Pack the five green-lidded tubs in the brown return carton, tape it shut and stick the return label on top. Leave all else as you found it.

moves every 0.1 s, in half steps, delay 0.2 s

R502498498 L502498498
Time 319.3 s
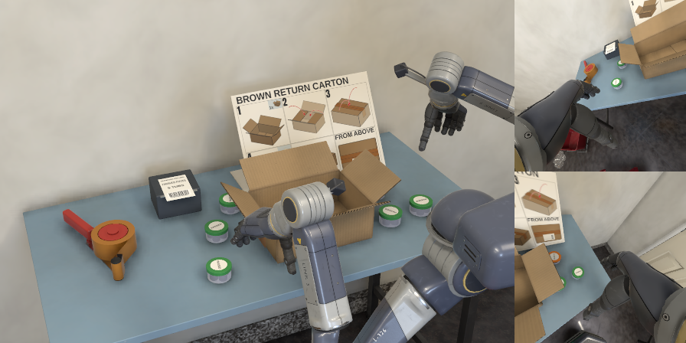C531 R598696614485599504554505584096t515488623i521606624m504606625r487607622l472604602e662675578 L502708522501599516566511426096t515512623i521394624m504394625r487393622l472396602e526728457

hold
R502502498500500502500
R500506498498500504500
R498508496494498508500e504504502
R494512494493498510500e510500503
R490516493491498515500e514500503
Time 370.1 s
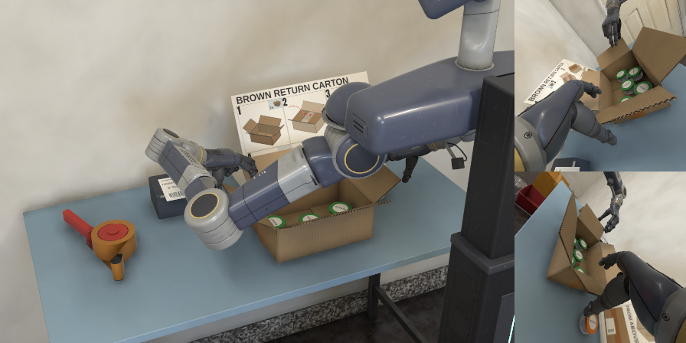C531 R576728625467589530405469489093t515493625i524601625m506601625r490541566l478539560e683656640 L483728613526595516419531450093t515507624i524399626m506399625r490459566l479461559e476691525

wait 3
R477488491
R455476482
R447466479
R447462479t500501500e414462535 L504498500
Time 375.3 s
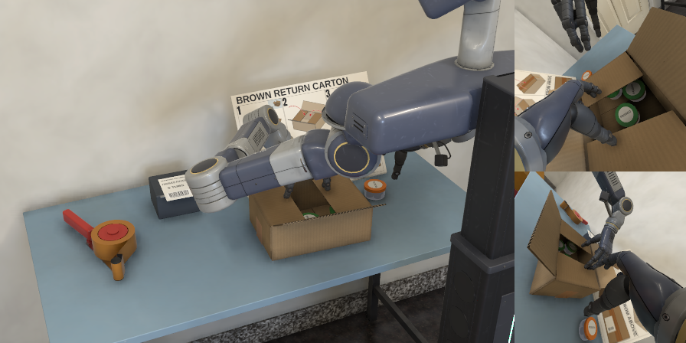C531 R571722624466589531409461512092t515493625i524601625m506601625r490541566l478539560e676662644 L527739628500600500407500463094t515508624i524399625m506399626r490460566l478461559e474687550

R479500401492520508500
R475506399492516508500 Lt501497500
R475512397494516508500 L500502498
R475516399494516508500 Lt501497500m500502500
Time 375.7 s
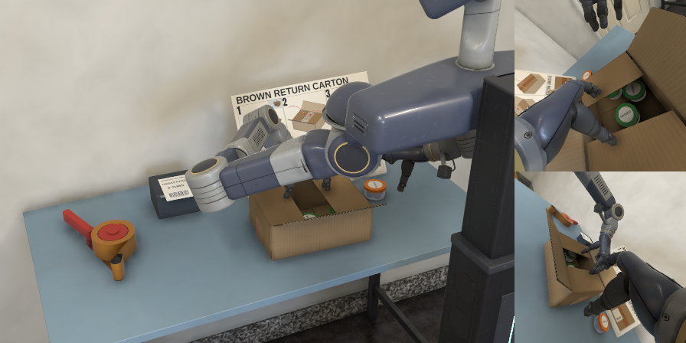C531 R569720608464588530415455527092t515493625i524601625m506601625r490541566l478539560e663686645 L526739628500600500407500463094t515508624i524399625m507399625r490460566l478461559e474687550

R473520401494516508500 Lt500497500
R471526405496516508500 Lm499502500
R469534412497518510500
R470544425495522512500
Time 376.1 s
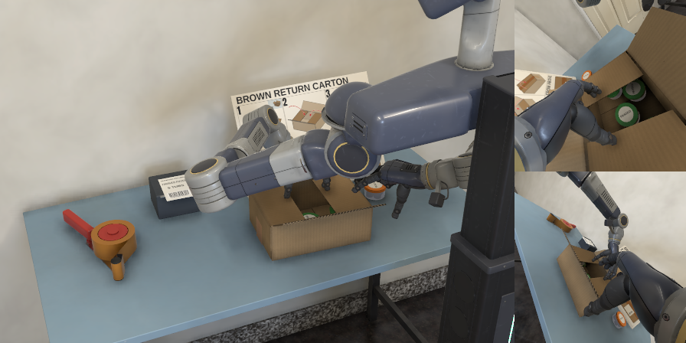C531 R563723586461587530422452540092t515493625i524601625m506601625r490541566l478539560e638718625 L526739628500600500407500463093t515507624i524399625m507399625r490460566l478461559e474687550

R472558455495526510500 Lt501497501
R475554487496526508500
R481518521496514504500
R486480541496504500500 Lt501498501
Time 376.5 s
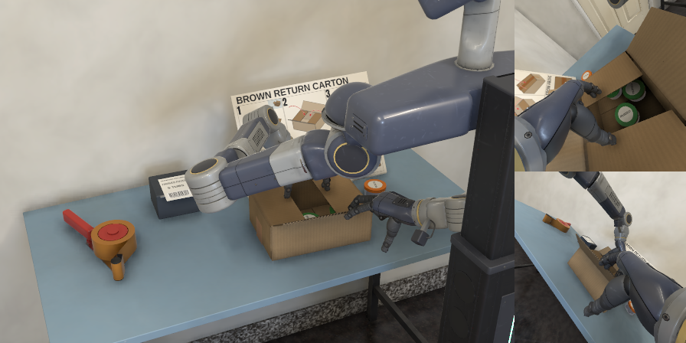C531 R556734571461585535434448554092t515493625i524601625m506601625r490541566l478539560e637732599 L526739628500600500407500463092t515506624i524399625m506399625r490460566l478461559e474687550

R489460549496500496500
R489456551496500494500
R487462555496500494500
R485470559494500496500 Lt501499501m501500501
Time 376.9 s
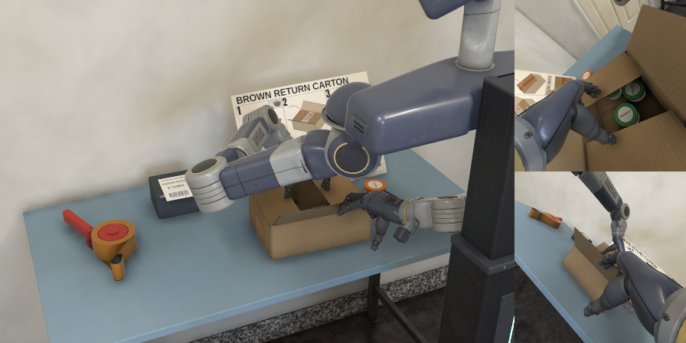C531 R553732577463586535437449559092t515493625i524601625m507600625r490541566l478539560e638732596 L526739628500600500407500463091t515506624i524399625m506400625r490460566l478461559e474687550

R483482561494500496500m499502500
R483494563494500494500
R485508561494500494500m499503500 Lt501500500
R485522557494500494500m499503500 Lm501500500
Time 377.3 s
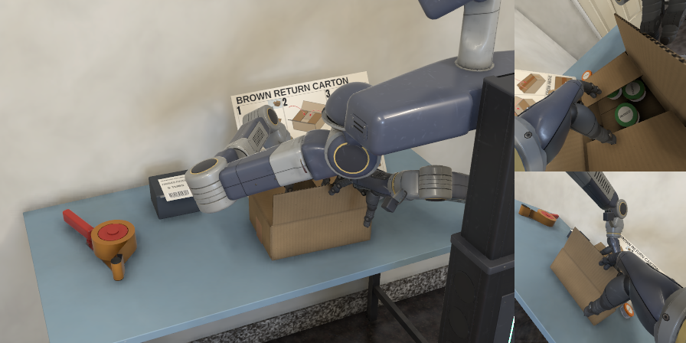C531 R549726590467589531435454561092t515493625i524601625m507599625r490541566l478539560e640732596 L526739628500600500407500463091t515506625i524399625m506400626r490460566l478461559e474687550

R487536551494500494500m499503500
R490546543494500494500m499503500 Lt501501500
R492556532494502494500m499503500
R495556520494502494500 Lm501499500
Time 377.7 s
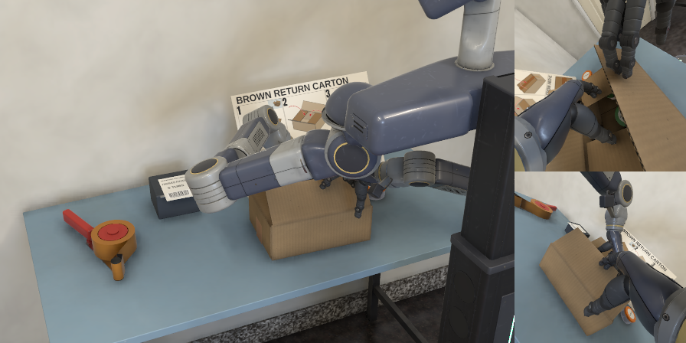C531 R545732604472592526433461563092t515493625i524601625m507600625r490541566l478539560e643731601 L526739628500600500407500463091t515506625i524399625m506400626r490460566l478461559e474687550

R501534510
R502512502498500496500 Lm500499500
Rm499500501
Rm499499501 Lt501501499
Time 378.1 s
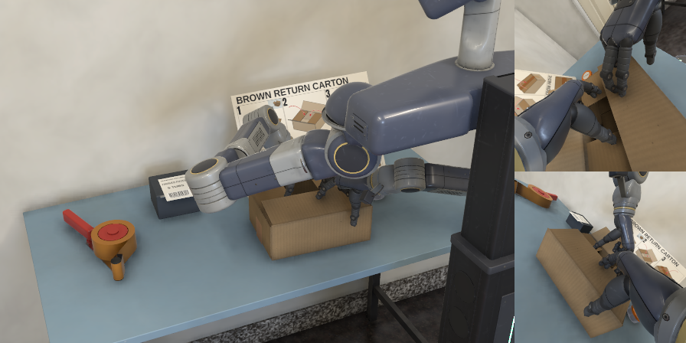C531 R544740608474594524432465564094t515493625i524601625m506603625r490541566l478539560e645730603 L526739628500600500407500463091t515506625i524399625m507400626r490460566l478461559e474687550

L500490502500498500500
Rm500498501 L503456514500490504500m500498499
L503428528502480508500
Rm500497501 L500426544505472510500t499500500m499500500e490446529
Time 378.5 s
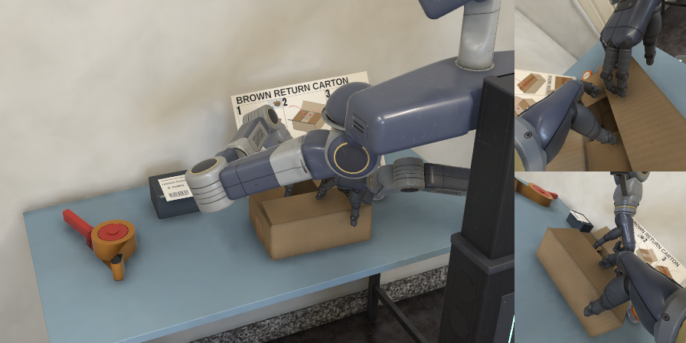C531 R544740608475594524432465564094t515493625i524601625m506603625r490541566l478539560e645730602 L526739628500600500407500463092t515507624i524399625m507400625r490460566l478461559e474687550

Rm500497500 L493436556505468512500m500501500e492442534
L482446567505466514500e498448540
R502504496 L470460574507466514500e504458542
Rm500496500 L460478574505466512500e508468540
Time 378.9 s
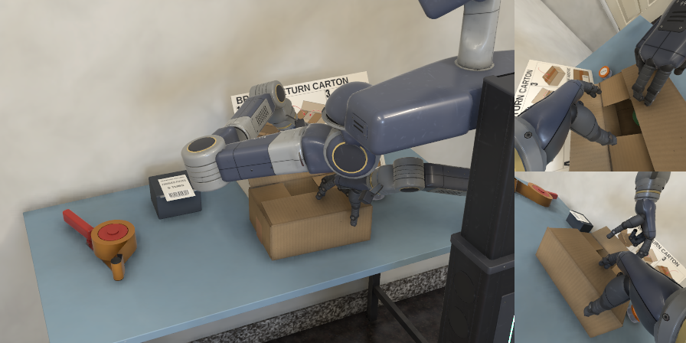C531 R544740608475594524432465565093t515493625i524601625m506602626r490541566l478539560e645730602 L525724638493600502416495445093t515507624i524399625m506399625r490460566l478461559e472676556

L456496568503464510500e510476536
L461518556503464512500
Rm499495501 L472542540501466512500
L487566515501468512500
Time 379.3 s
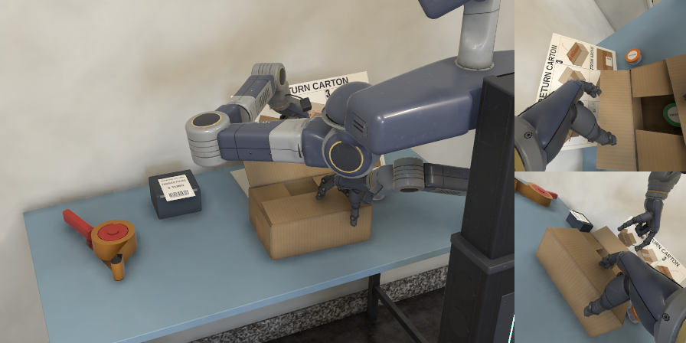C531 R544740608475594524432465565093t515493625i524601625m506602625r490541566l478539560e645730602 L516719654484599501435490425093t515507624i524399625m507399625r490460566l478461559e474668565

L499570490502472508500
L510526465e491504478
Rm499494501 L513480449502498496500e482486463
L515460443502502492500
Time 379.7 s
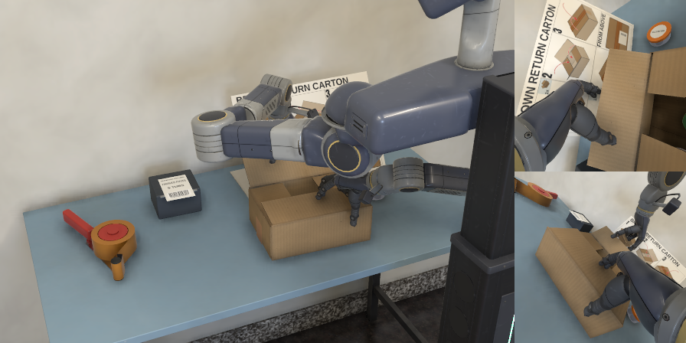C531 R544740608475594524432465564093t515493625i524601625m506602625r490541566l478539560e645730602 L512732657477597496457486411092t515507624i524399625m507399625r490460566l478461559e475670567

L517460441500504492500
Rm500496501 L517468437500504492500i501503501
L518480433499504490500e485500443
L518490431499504488500i501504501e487506437
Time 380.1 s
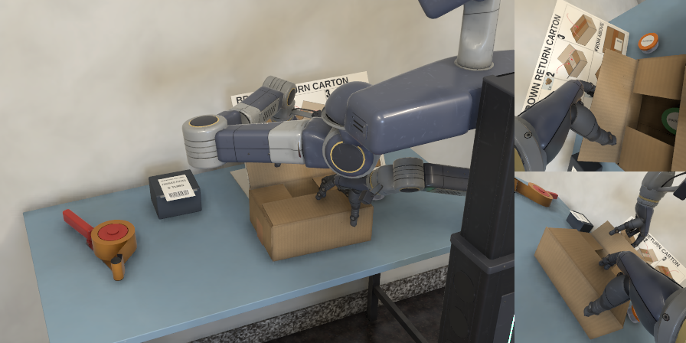C531 R544740608475594524432465564092t515493625i524601625m506599625r490541566l478539560e645730602 L515724645482598498455490411094t515507624i523397625m507399625r490460566l478461559e471668556

Rm500497500 L516500431499504488500i501504501e491514434
Rm500498500 L516514433501504488500i501504501e496522434
L517528437501504488500
Rm499499500 L515540445499504490500i501504501
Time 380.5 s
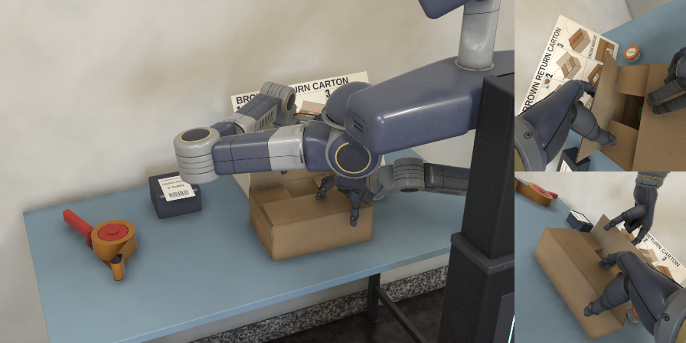C531 R544740608475594524432465564092t515493625i524601625m507599626r490541566l478539560e645730602 L519722632489599499453494412093t515507624i523398625m507399625r490460566l478461559e469669545

Rm499500500 L514552455499504490500i502505501
L508564470500504492500i502506502
Rm499501500 L505562484i502507502
L504538494498502498500i502507502
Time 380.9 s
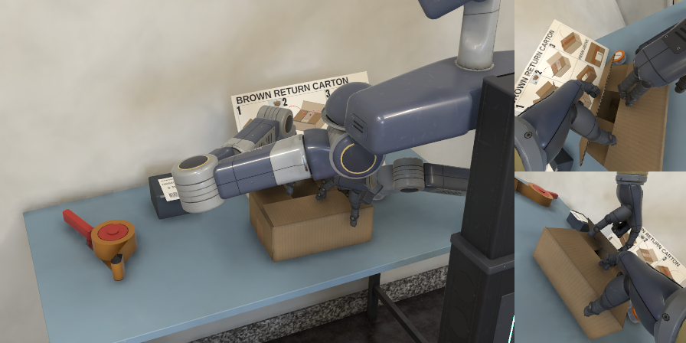C531 R544740608475594524432466564091t515493625i524601625m506598625r490541566l478539560e645730602 L522732620499600501451500413094t515507624i523397625m507399625r490460566l478461559e471679529

L502516498m500500501
Rm500501500
Lt501499501i500501500
Rm501501500
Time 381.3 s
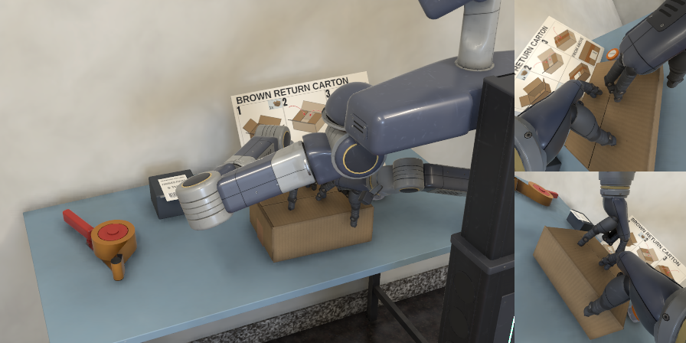C531 R544741608476594523432466565092t515493625i524601625m506599625r490541566l478539560e645730602 L523737619501600501450502413091t514508624i525403626m506400624r490460566l478461559e472682528

R502484498 L500496498i499499499m501499501
R502444500500500502500e476502499 L498458498t502500500i499498499e490468509
R506416502500500504500 L492424498498498500500i499497500e486450505
R512418507501500510500 L476420495498492498500i500499500
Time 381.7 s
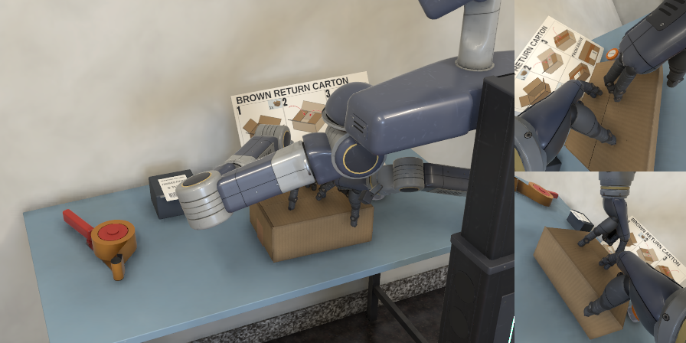C531 R544738608476594523432466565092t515493625i524601625m507600625r490541566l478539560e642731602 L523735619501600501450501413091t515506625i524402626m506399625r490460566l478461559e471679528

R521434517499502518500 L454432494498484492500t499500500m500501500
R531454526491504523500 L432454496497478488500
R536468532483508525500 L416478498497474486500
R536476540477510523500 L408498503499470486500e512512463
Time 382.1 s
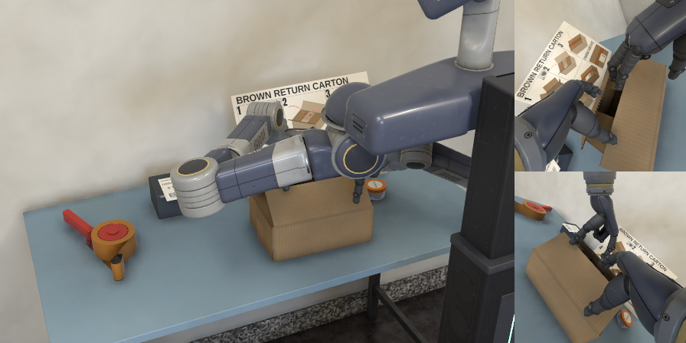C531 R546723610468592523435461565092t515493625i524601625m507600625r490541566l478539560e641730603 L517721618504600499456501410092t516507625i524400626m507399626r490460566l478461559e470673525

R537482546475512521500 L406514505497468486500e511514473
R539484552473512521500 L412532505497468486500e511522481
R543486554473510521500 L422548500497470486500e513532483
R549484553475510523500 L435562491499470486500e517538481
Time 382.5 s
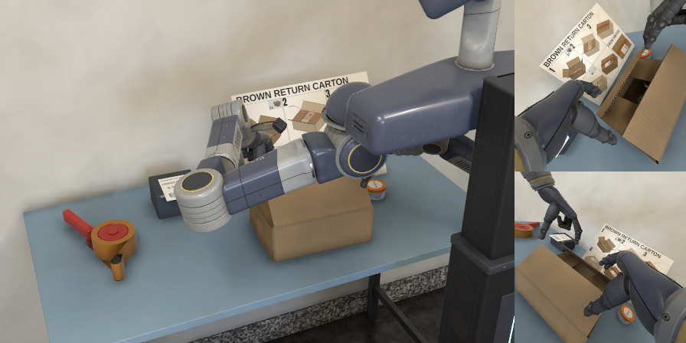C531 R553717618454588511447462576092t515493625i524601625m507600625r490541566l478539560e654729600 L497720618515599500477504403092t516507625i524400625m507399626r490460566l478461559e473675516

R553480551475510523500 L453572484499468486500e523544475
R561476547473512521500e577466488 L475580473499468486500e530546468
R566476541473514521500e577462478 L494582464499470486500e538546462
R572476534473514519500e572464468 L516580455497472486500e544544456
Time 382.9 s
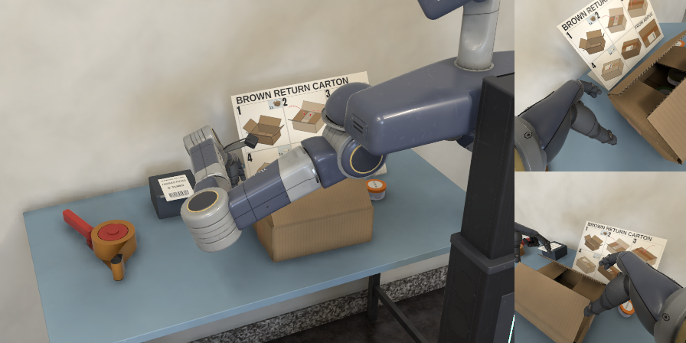C531 R562713629439579498459470586092t515493625i524601625m507600625r490541566l478539560e670724601 L483733617526596504501503400092t515507625i524400625m507399626r490460566l478461559e477684512

R568480528475514515500e558468467 L528568454497476486500e542536458
R541488514484508509500 L521536473498486492500
R512496503 L508510492
hold
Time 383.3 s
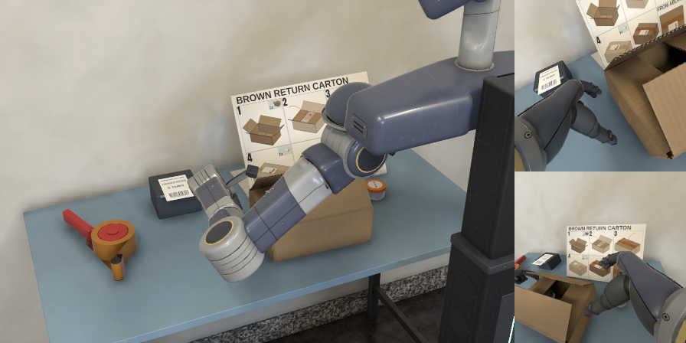C531 R576707637428569490472484595092t515493625i524601625m507600625r490541566l478539560e686716595 L485751608536593509523501403092t515507625i524400625m507400626r490460566l478461559e486693502

hold
R502500498
hold
L502498496
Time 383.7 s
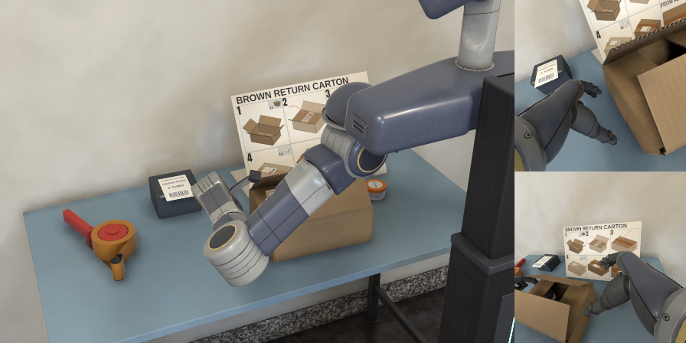C531 R578707638427568489473486595092t515493625i524601625m507600625r490541566l478539560e687715594 L485752607537593509525500403092t515507625i524400625m507400626r490460566l478461559e487694502

hold
hold
hold
L514498501
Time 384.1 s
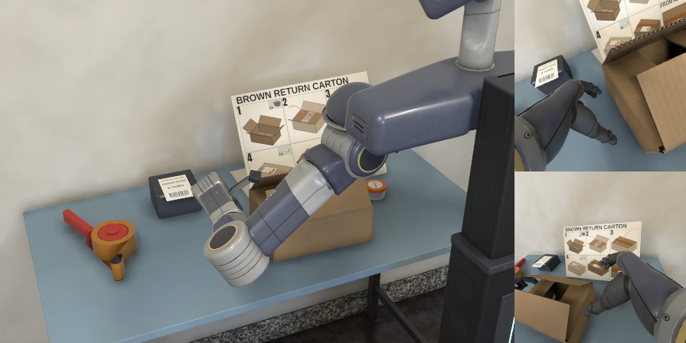C531 R578707638427568489473486595092t515493625i524601625m507600625r490541566l478539560e687715594 L486752607537593509525500403092t515507625i524400625m507400626r490460566l478461559e487694501

L528498505
L542498506500496500500
L552498505500492500500
L556498505502492502500
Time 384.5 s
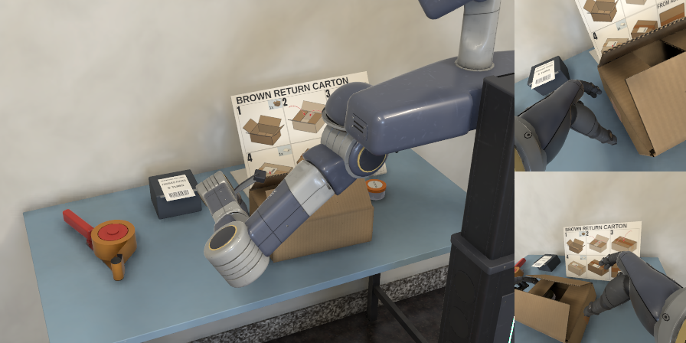C531 R578707638427568489473486595092t515493625i524601625m507600625r490541566l478539560e687715594 L491752608537593509526499403092t515507625i524400625m507400626r490460566l478461559e487694501

L554498505502492500500
L526496501
L494488494
L473464487
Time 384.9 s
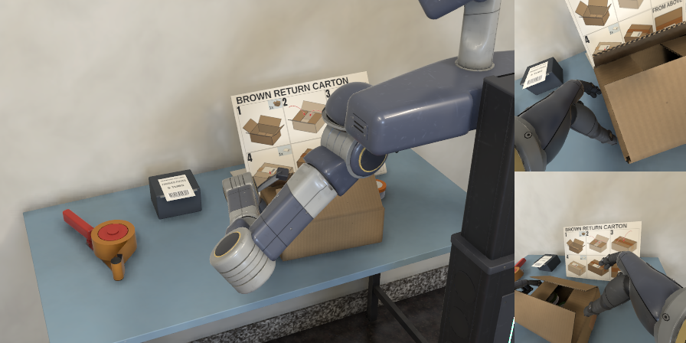C531 R578707638427568489473486595092t515493625i524601625m507600625r490541566l478539560e687715594 L501752609536592512531500405092t515507625i524400625m507400626r490460566l478461559e489697500

L467438486e481456487
L471416488
L481410491
L494442494
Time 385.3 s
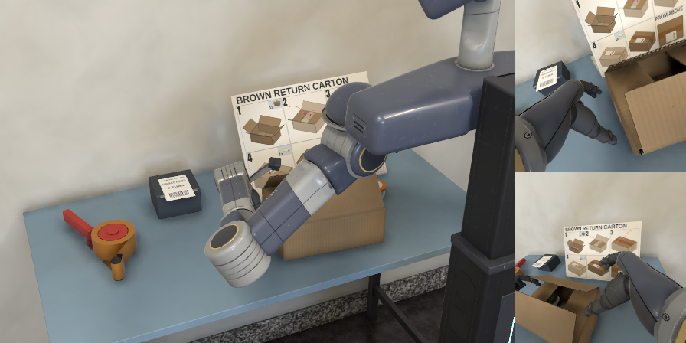C531 R578707638427568489473486595092t515493625i524601625m507600625r490541566l478539560e687715594 L495742607536593512531500405092t515507625i524400625m507400626r490460566l478461559e488691498

hold
hold
L500500500
L500506498500498500500
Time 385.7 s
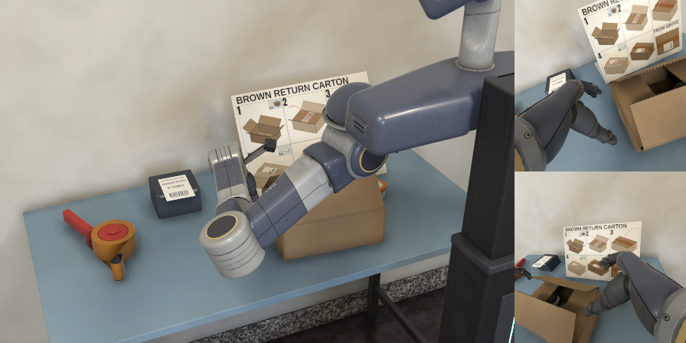C531 R578707638427568489473486595092t515493625i524601625m507600625r490541566l478539560e687715594 L493732606536593512531500405092t515507625i524400625m507400626r490460566l478461559e485685497

L504538492502488496500
L505570486503476490500e539540476
L509578485505474490500e535526476
L513574489505476490500e519508485
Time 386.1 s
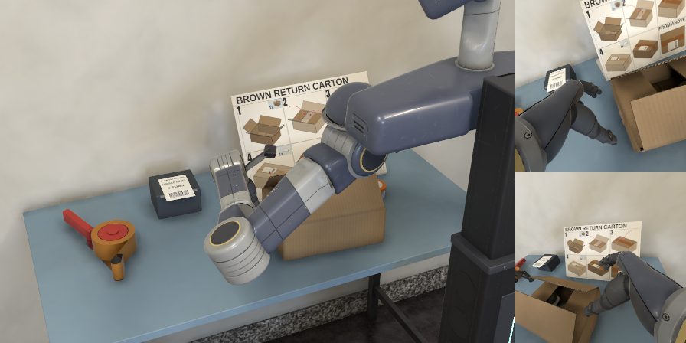C531 R578707638427568489473486595092t515493625i524601625m507600625r490541566l478539560e687715594 L493738605538591515537500407092t515507625i524400625m507400626r490460566l478461559e487688496

L524556497504484494500e506504496
L534538500e500506502
L542518496500498500500e504504498
L546504490e506498492
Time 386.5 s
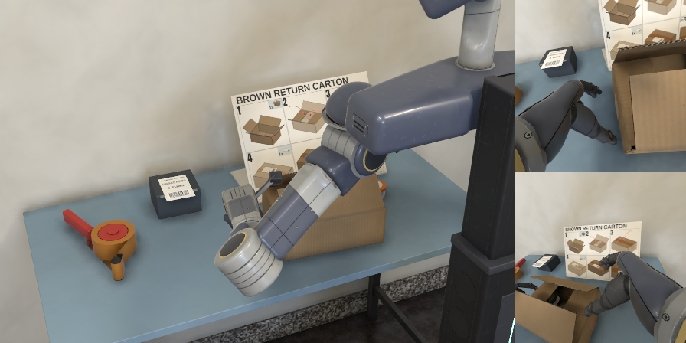C531 R578707638427568489473486595092t515493625i524601625m507600625r490541566l478539560e687715594 L498753604540588524550500414092t515507625i524400625m507400626r490460566l478461559e492692493

L549498485e502490492
L547498485e496486494
L539498488e494488498
L530498492e496492500
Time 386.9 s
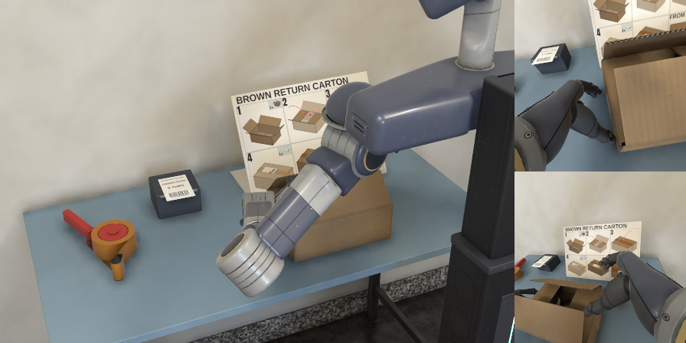C531 R578707638427568489473486595092t515493625i524601625m507600625r490541566l478539560e687715594 L507754602540588524551500414092t514507625i524400625m507400626r490460566l478461559e493691491

L516498495
hold
L492498494t501501499e482476505
L479494491e466452510
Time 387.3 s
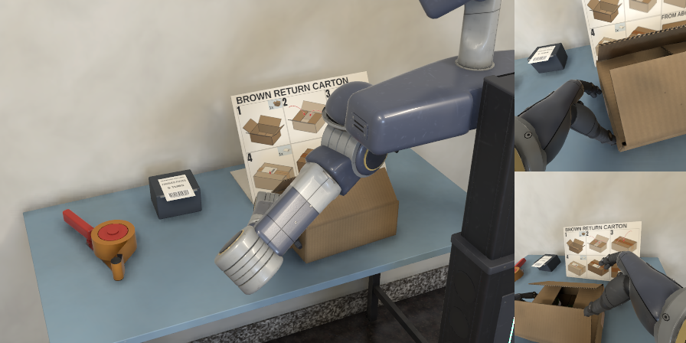C531 R578707638427568489473486595092t515493625i524601625m507600625r490541566l478539560e687715594 L512754601540588524551500414092t514507625i524400625m507400626r490460566l478461559e492689491

L468476496
L462456504t500500501
L464440508
L470430510
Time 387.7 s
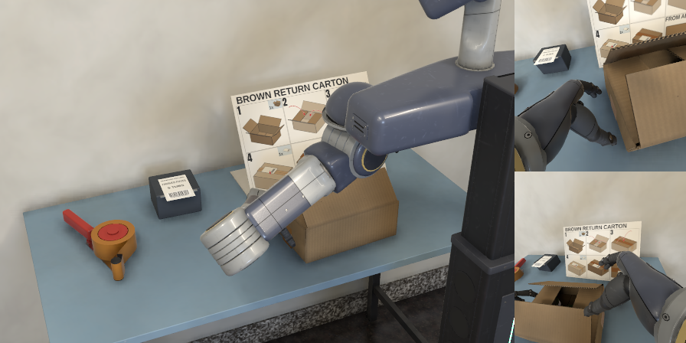C531 R578707638427568489473486595092t515493625i524601625m507600625r490541566l478539560e687715594 L505749601540588524551500414093t515508624i524400625m507400626r490460566l478461559e484676494

L473426511
L475430513
L486456509
L498484502e497470510
